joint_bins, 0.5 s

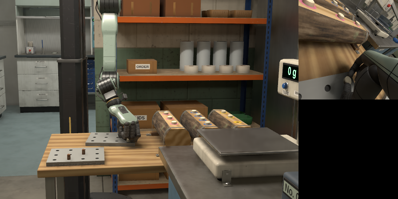R joints 87 5 95 25 -73 -43, 204 -490 814, 0 0 -100, 70 -71 0, 7, tips 23 36 128, 24 73 130, 8 53 85, -13 49 76. Torso joints 705. Base. Camera 294 -2102 1302, 0 98 -18, 100 0 1

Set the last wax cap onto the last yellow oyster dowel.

118 135 160 120 96 153 0 128 128 128 128 127 128 128 129 124 128 129 124 128 128 128 128
